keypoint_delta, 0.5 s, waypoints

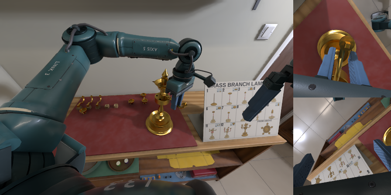R 260 144 110, 0 100 0, -90 0 44, 110. L 124 272 309, 1 100 -2, -75 0 -66, 25. Base. Head 26 37. Camera 487, 0 60 80, 100 0 0

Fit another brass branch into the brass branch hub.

R500500500 L500483502498500496505500503 B500500501
